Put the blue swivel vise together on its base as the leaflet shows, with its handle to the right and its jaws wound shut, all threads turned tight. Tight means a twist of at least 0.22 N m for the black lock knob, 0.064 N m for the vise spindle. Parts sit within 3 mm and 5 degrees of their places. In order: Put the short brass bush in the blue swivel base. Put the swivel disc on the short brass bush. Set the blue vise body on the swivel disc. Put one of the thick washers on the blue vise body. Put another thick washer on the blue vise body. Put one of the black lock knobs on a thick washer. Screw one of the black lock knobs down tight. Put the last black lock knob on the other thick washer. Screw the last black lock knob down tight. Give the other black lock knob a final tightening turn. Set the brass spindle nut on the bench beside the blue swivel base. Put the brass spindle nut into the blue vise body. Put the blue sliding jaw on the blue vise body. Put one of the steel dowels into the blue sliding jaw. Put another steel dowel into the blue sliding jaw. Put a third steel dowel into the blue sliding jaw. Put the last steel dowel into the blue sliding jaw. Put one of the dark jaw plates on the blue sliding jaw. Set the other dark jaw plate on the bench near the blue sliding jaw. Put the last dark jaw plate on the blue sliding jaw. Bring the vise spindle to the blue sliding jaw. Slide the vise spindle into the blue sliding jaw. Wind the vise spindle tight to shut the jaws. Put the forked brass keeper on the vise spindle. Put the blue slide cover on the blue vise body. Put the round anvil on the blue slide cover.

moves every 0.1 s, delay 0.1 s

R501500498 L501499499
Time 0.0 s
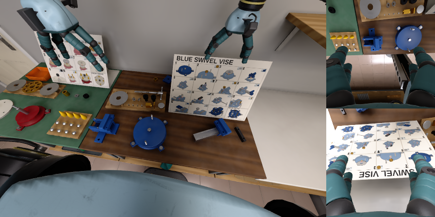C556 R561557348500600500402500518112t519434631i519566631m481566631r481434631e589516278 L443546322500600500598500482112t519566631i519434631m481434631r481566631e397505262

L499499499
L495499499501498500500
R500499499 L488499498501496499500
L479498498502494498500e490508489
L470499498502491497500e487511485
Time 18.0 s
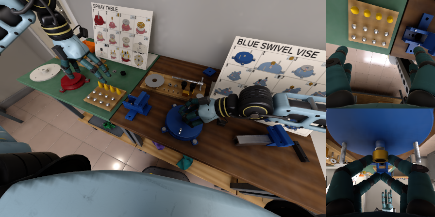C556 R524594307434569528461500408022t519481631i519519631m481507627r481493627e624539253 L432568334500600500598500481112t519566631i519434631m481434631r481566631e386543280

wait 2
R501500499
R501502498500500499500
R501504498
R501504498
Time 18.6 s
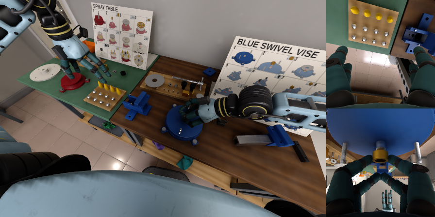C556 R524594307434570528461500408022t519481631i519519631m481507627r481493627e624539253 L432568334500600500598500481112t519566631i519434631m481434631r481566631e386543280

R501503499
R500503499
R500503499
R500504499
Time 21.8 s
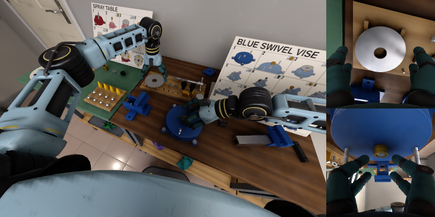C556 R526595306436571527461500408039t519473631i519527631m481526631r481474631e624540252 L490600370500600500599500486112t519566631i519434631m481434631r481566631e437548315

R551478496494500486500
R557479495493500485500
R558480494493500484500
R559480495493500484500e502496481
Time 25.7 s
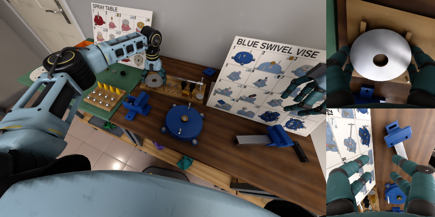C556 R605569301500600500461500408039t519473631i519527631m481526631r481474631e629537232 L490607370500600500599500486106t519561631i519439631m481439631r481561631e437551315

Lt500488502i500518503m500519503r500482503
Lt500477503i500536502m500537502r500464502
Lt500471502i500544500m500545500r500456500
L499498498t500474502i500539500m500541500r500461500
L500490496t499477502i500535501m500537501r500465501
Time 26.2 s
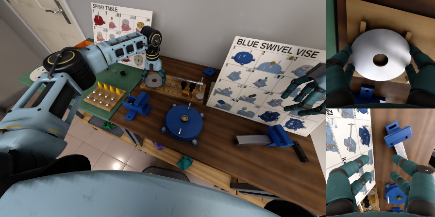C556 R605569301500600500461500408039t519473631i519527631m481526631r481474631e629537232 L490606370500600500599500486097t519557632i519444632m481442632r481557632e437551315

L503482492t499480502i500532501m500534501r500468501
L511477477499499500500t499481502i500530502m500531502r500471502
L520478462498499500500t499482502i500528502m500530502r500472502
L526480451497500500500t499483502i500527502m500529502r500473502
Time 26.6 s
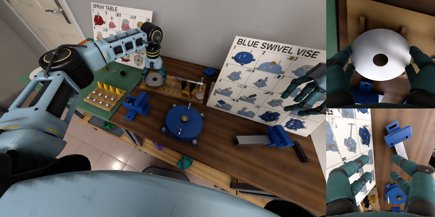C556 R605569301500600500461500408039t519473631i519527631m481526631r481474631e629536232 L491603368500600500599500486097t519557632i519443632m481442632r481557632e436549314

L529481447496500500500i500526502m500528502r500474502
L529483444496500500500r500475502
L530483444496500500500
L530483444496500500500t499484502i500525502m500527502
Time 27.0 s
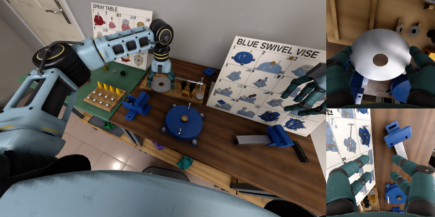C556 R605569301500600500461500408039t519473631i519527631m481526631r481474631e629537232 L502595349499600496599500487098t519557632i519443632m481442632r481557632e435546314

L530483444496500501500
L530483444496500501500r500476502
L530484444495501500500m501526503
L530487444495501500500e524493500
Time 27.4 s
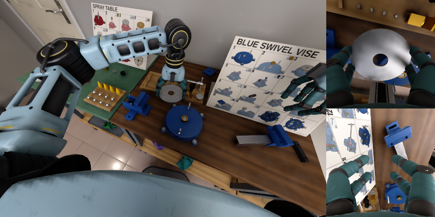C556 R605569301500600500461500408039t519473631i519527631m481526631r481474631e629536232 L511590332498600493599501487098t519557632i519443632m481442632r481557632e440544315

L528493446496500500500e524493499
L522509456497500500500e521503500
L516524469i501525502m501528502r501475502e515511500
L508531483498500500500
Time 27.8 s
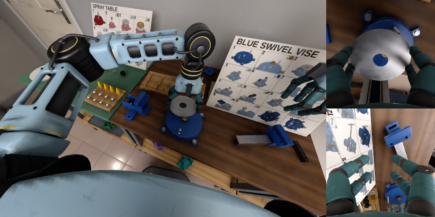C556 R605568301500600500461500408039t519473631i519527631m481526631r481474631e628536232 L523588311498599488599501486098t519557632i519443632m481442632r481557632e448542315

L502528493
L500516498
hold
hold
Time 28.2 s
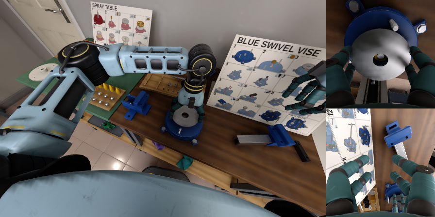C556 R605567301500600500461500408039t519473631i519527631m481526631r481474631e628536232 L525597307497599486599501486098t519557632i519443632m481442632r481557632e450546315

hold
L499499499
hold
L499501499
L499503499
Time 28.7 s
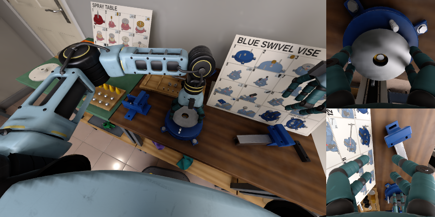C556 R605567301500600500461500408039t519473631i519527631m481526631r481474631e628536232 L525597307498599486599500486098t519557632i519443632m481442632r481557632e450546315

L500504499
L499503499
L499501498i501525502m501528502r501475502
L498500497i501525502m501528502r501475502
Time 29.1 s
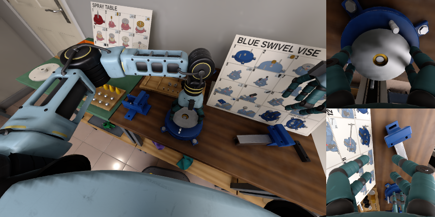C556 R605567301500600500461500408039t519473631i519527631m481526631r481474631e628536232 L526599307498599486599500486098t519557632i519443632m481442632r481557632e450547315

L498500497503500500500i501525502m501528502r501475502
L498500497506500499500i501525502m501528502r501475502
L499501497509500498500i501525502m501528502r501475502
L499501498509500498500i501525502m501528502r501475502
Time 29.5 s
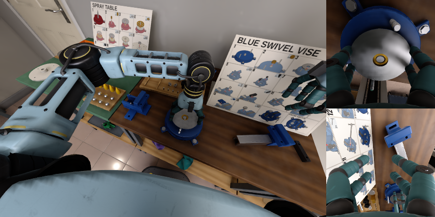C556 R605567301500600500461500408039t519473631i519527631m481526631r481474631e628536232 L525600306498600491599501486098t519557632i519443632m481442632r481557632e450546315

L499502499507500499500i501525502m501528502r501475502
L499503499504500500500t498483502i501525502m501528502r501475502
L499502499502500500500i501525502m501528502r501475502
Li502525502m502528502r502476502
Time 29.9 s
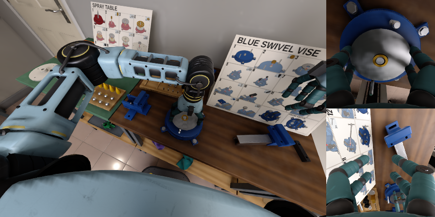C556 R605567301500600500461500408039t519473631i519527631m481526631r481474631e628536232 L526601306499600499599501486098t519557632i519443632m481442632r481557632e450545315

Li502525502m502528502r502476502
Li502525502m502528502r502476502
Li502525502m502528502r502476502
L499500499t499487503i501520503m501522503r501480503
Lt500495501i500507501m500508502r500493501
Lt500501500i500499500m500499500r500501500
Lt500503500i500497500m500497500r500503500
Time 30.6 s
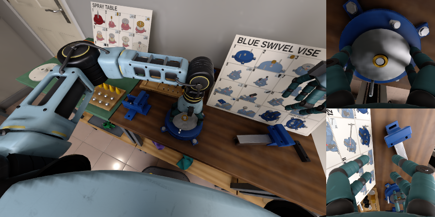C556 R605567301500600500461500408039t519473631i519527631m481526631r481474631e628536232 L526601306499600499599501486098t518558632i519443632m481442632r481557632e450545315

Lt500505500i500496500m500495500r500505500
Li500496500m500496500
Lm500498500
hold
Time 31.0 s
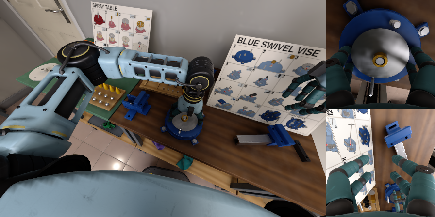C556 R605567301500600500461500408039t519473631i519527631m481526631r481474631e628536232 L526601306499600499599501486108t519563631i519438632m481436632r481562632e450545315

L499499500
L499491500
L498482500500499500500
L491470502500494499500t500501500r500501500
L482462505500488498500t500497499i500503499m500503499r500497499
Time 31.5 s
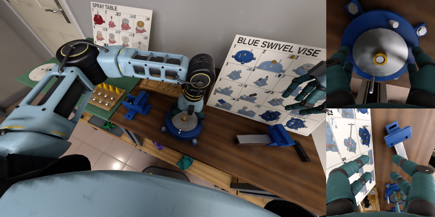C556 R605567301500600500461500408039t519473631i519527631m481526631r481474631e628536232 L526598306499600499599501487110t519563631i519437632m481436632r481563632e450544315

L469465511499480497500t500496499m500504499
L458473515498473497500i500503499
L452482518496468496500t500495500i500504500m500505500r500496500
L450486519496467496500t500495500i500505500m500505500r500495500
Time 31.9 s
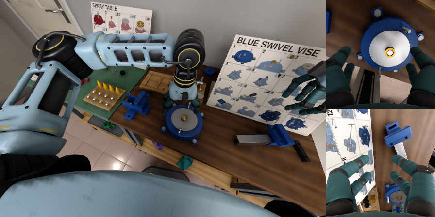C556 R605567301500600500461500408039t519473631i519527631m481526631r481474631e628536232 L516586310503600499600497509103t519560631i519440631m481440631r481560631e438540314

L450487519495466497500t500492502i500510502m500511502r500490502
L450487518495466497500t500498500i500503500m500503500r500497500
L450487518495466498500
L449487518494467498500i500498499
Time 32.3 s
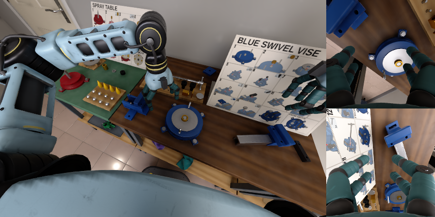C556 R605567301500600500461500408039t519473631i519527631m481526631r481474631e629536232 L499581316510599496587493549090t519553632i519447632m481447632r481553632e419540309

L449487519493467498500t500501500
L450489519493467497500m500499500
L456499516493470498500e468503475
L463511513494475499500
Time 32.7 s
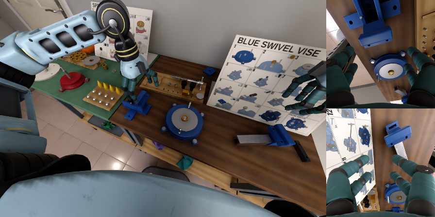C556 R605567301500600500461500408039t519473631i519527631m481526631r481474631e629536232 L481577323516598493559496580093t519555631i519445631m481446631r481555631e403542300

L477520508496484500500
L489522504
L496515501
L499507499
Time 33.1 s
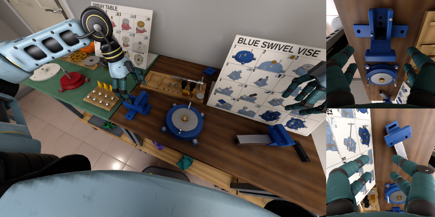C556 R605567301500600500461500408039t519473631i519527631m481526631r481474631e629536232 L472582327519598492539500592094t519555631i519445631m481445631r481555631e396544294

hold
hold
hold
L500510499
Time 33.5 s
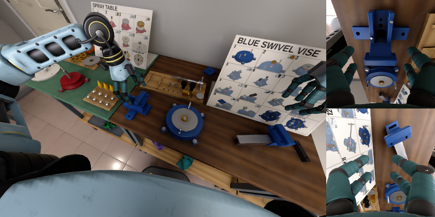C556 R605567301500600500461500408039t519473631i519527631m481526631r481474631e629536232 L472584327519598492539500592094t519555631i519445631m481445631r481555631e396545294

L500521499
L501530498
L501533498
L502531498
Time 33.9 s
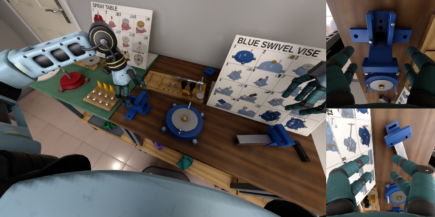C556 R605567301500600500461500408039t519473631i519527631m481526631r481474631e629536232 L472591327519598492539500592094t519555631i519445631m481445631r481555631e396547294

L502525497
L502515497
hold
L500501499
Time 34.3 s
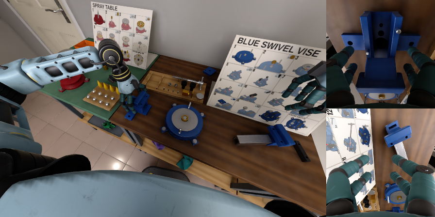C556 R605567301500600500461500408039t519473631i519527631m481526631r481474631e629536232 L473600326519598492539500592094t519555631i519445631m481445631r481555631e395550294

Lt500495500i500505500m500505500r500495500
hold
Lt500495500i500505500
Lt500495500i500505500m500505500r500495500
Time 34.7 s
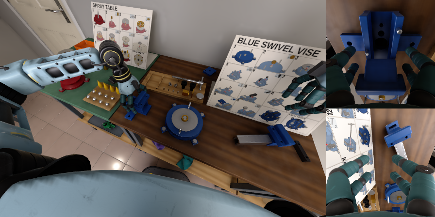C556 R605567301500600500461500408039t519473631i519527631m481526631r481474631e629536232 L473601326519598492539500592086t519551631i519449631m481448631r481551631e395550294

Lt500495500i500505500m500505500r500495500
Lt500495500i500505500m500505500
Lt500495500i500505500m500505500r500495500
Lt500495500i500505500m500505500r500495500
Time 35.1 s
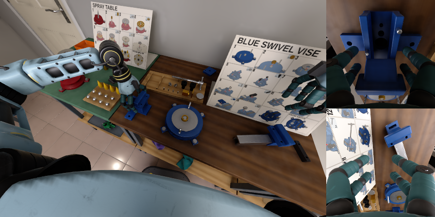C556 R605567301500600500461500408039t519473631i519527631m481526631r481474631e629536232 L473601326519598492539500592075t519545631i519454631m481453631r481547631e395550294

Lt500495500i500505500m500505500r500495500
Lt500495500i500505500m500505500r500495500
Lt500495500i500505500m500505500r500495500
Lt500495500i500505500m500505500r500499500
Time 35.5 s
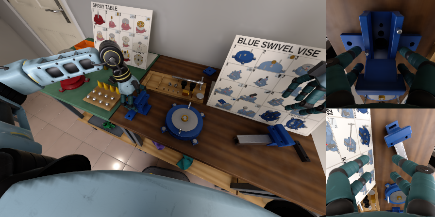C556 R605567301500600500461500408039t519473631i519527631m481526631r481474631e629536232 L473601326519598492539500592064t519539631i519459631m481458631r481542631e395550294

Lt500495500i500505500m500499500r500501500
Lt500495500i500505500m500499500r500501500
Lt500495500i500505500
Lt500500499i500505500
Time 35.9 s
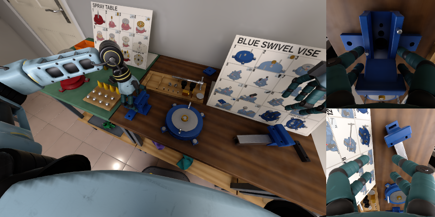C556 R605567301500600500461500408039t519473631i519527631m481526631r481474631e629536232 L473601326519598492539500592055t519535631i519464631m481459631r481542631e395550294

Lt500501500i500505500
Lt500495499i500507499m500507500r500493500
Lt500483497i500522495m500525497r500475497
Lt500473492i500536487m500540489r500460490
Lt500470490i500541482m500542486r500457486
